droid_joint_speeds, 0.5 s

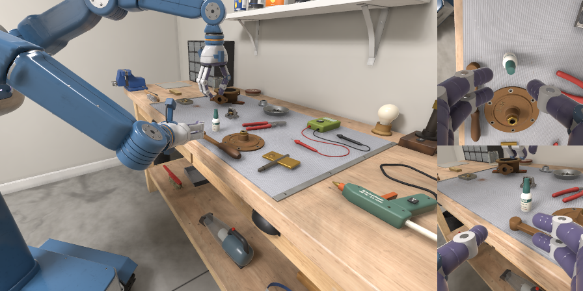R joints 103 -16 52 94 -72 -39, 656 157 80, 0 98 -20, 100 0 0, 46, tips 0 -32 145, 12 31 146, -12 31 146. L joints 121 10 41 -8 -79 -138, 693 340 143, -1 5 -100, 66 75 3, 34, tips 0 26 145, 12 -26 147, -12 -25 146. Torso joints 718. Camera 878 -405 305, -20 88 -43, 97 23 0

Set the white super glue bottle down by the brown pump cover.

[0.00, 0.00, 0.01, 0.00, 0.00, 0.00, 0.63, 0.000, 0.000, 0.000, 0.000, 0.000, 0.000, 0.000, 0.000, 0.000, 0.05, 0.00, 0.01, 0.00, -0.04, 0.00, 0.73, 0.000, 0.000, 0.000, 0.000, 0.000, 0.000, 0.000, 0.000, 0.000, 0.000]
